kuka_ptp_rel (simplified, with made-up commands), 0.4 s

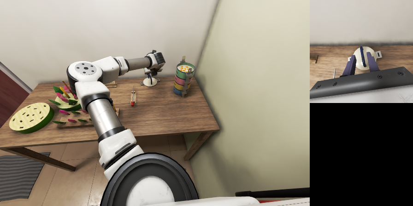R joints -36 104 106 90 116 62 -79, 932 -33 863, 62 16 -77, 23 -97 -2, 32. Torso joints 563. Camera 246 -7 1350, 64 -5 -77, -9 -100 0

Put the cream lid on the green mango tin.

PTP_REL {A1 1.67, A2 -3.53, A3 2.27, A4 -3.55, A5 3.45, A6 -2.37, A7 -0.54}
